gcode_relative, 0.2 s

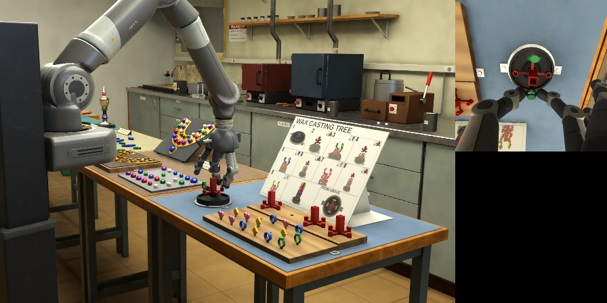R 603 -19 59, 2 3 -100, 21 98 4, 20, tips 0 -22 176, 30 115 164, 0 21 178, -30 116 164. Base. Camera -616 -1223 480, 71 68 -19, 70 -72 1

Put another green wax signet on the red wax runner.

G91 G1 X0.0 Y0.0 Z-0.5 A0.0 B0.0 C0.0 S5.2
